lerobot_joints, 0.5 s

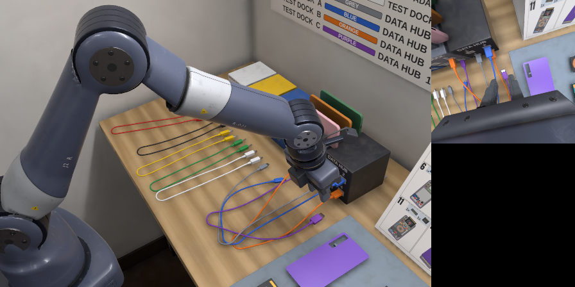R joints 38 46 74 8 44 -24, 526 -340 106, 27 -9 -96, -33 -95 0, 26. Torso joints 488. Camera -18 -600 771, 53 54 -66, 65 -75 -9
{"j1.pos": 38.2, "j2.pos": 46.1, "j3.pos": 74.5, "j4.pos": 7.8, "j5.pos": 43.9, "j6.pos": -24.1, "grip.pos": 24, "t1.pos": 488.2}

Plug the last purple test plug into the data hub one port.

{"j1.pos": 39.7, "j2.pos": 51.7, "j3.pos": 74.4, "j4.pos": 10.6, "j5.pos": 39.3, "j6.pos": -31.4, "grip.pos": 24, "t1.pos": 488.2}
